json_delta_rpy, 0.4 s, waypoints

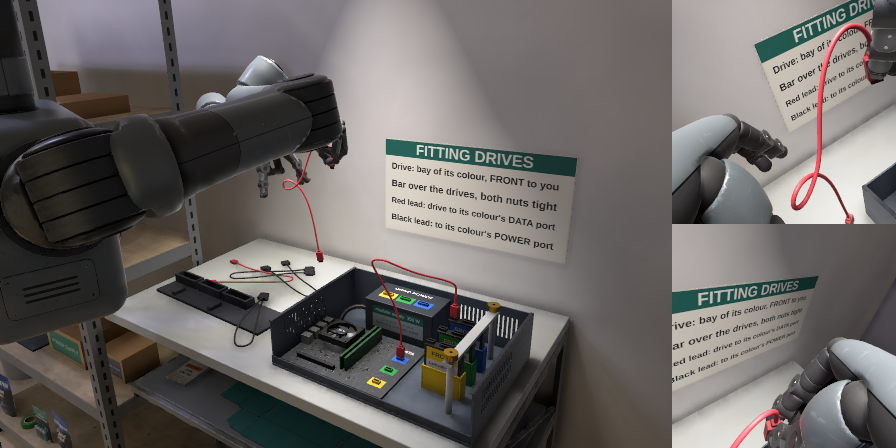R 624 171 376, 27 27 -93, 75 -66 3, 0, tips 16 40 123, 24 55 126, 6 46 120, -14 43 56. L 570 284 302, 12 -29 -95, -98 -20 -7, 96, tips 17 12 122, 29 -105 124, 6 -104 125, -13 -40 67. Base. Camera 10 -790 636, 51 79 -34, 83 -55 -3

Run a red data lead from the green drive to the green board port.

{"right": {"position": {"x": -0.1, "y": 0.0, "z": 0.1}, "thumb": {"thumb_x": 11.0, "thumb_y": 38.0, "thumb_z": -22.0}, "index": {"index_x": -3.0, "index_y": -33.2, "index_z": -17.1}, "middle": {"middle_x": 0.0, "middle_y": -11.0, "middle_z": -7.0}, "ring": {"ring_x": 0.1, "ring_y": 0.0, "ring_z": -0.1}}, "left": {"position": {"x": 1.8, "y": 4.4, "z": -20.6}, "rotation": {"roll": -0.6, "pitch": 0.9, "yaw": 2.0}, "grip": 0.77, "thumb": {"thumb_x": 0.0, "thumb_y": -17.6, "thumb_z": 1.1}, "index": {"index_x": -1.0, "index_y": 12.4, "index_z": 0.1}, "middle": {"middle_x": 0.0, "middle_y": 11.6, "middle_z": -0.4}, "ring": {"ring_x": -0.2, "ring_y": 0.0, "ring_z": 0.2}}}
